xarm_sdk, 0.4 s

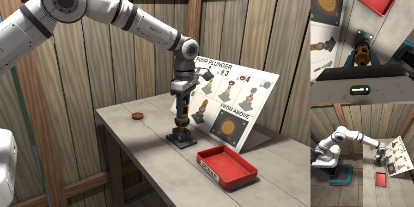R 728 -53 130, 0 0 -100, -87 -49 0, 41. Camera 304 -634 463, 43 81 -39, 88 -47 -1
arm.set_servo_cartesian([728.4, -52.7, 129.7, 179.9, -0.1, -60.6])
arm.set_gripper_position(317)

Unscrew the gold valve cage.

arm.set_servo_cartesian([728.2, -51.8, 130.5, 179.9, 0.0, -18.0])
arm.set_gripper_position(433)
